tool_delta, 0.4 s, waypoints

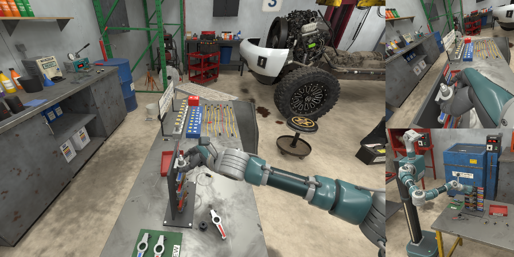R -35 449 454, -76 64 8, 10 -1 100, 32, tips 15 15 124, 15 79 126, 7 43 74, -10 41 66, -21 39 59. Base. Camera 1509, 0 55 84, 100 0 0

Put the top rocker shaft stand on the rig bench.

R499500512500500500500t500500500i500500500m500500500r500500500l500500499 B500500500
